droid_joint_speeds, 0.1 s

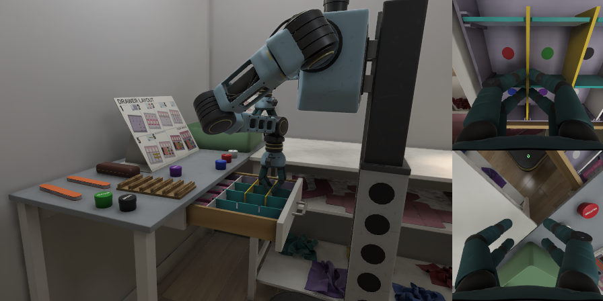R joints 61 87 -70 133 83 -84 -3, 342 -314 219, 0 0 -100, 66 75 0, 46, tips 19 -31 131, 19 32 131, -19 31 131, -19 -31 131. L joints 56 5 -108 106 51 -82 -66, 216 -57 44, -1 0 -100, 100 7 -1, 0, tips 19 6 130, 19 -7 131, -19 -7 131, -19 7 130. Torso joints 699. Base. Camera -50 875 384, 42 -88 -21, -90 -44 2

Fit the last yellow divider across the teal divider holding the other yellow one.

[0.00, 0.00, 0.00, 0.00, 0.00, 0.00, 0.00, 0.59, 0.000, 0.000, 0.000, 0.000, 0.000, 0.000, 0.000, 0.000, 0.000, 0.000, 0.000, 0.000, 0.00, 0.00, 0.00, 0.00, 0.00, 0.00, 0.00, 1.00, 0.000, 0.071, 0.021, 0.000, -0.101, 0.040, 0.000, -0.101, 0.041, 0.000, 0.101, 0.040, 0.000, 0.000, 0.000, 0.00]
